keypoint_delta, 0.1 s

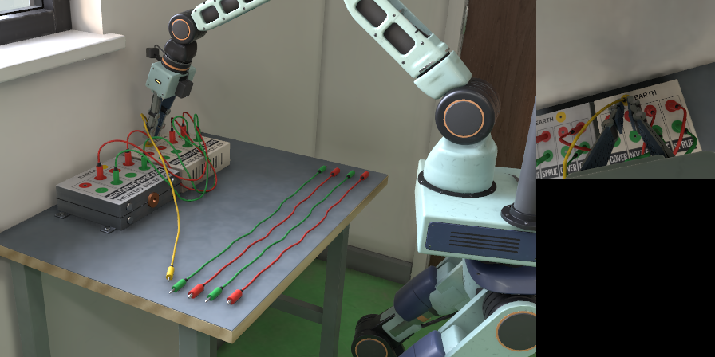R -255 544 1490, -33 93 17, 48 1 88, 10. Base. Camera 640, 1 40 92, 100 -3 0

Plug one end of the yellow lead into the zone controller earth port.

R501514500506501508496501490
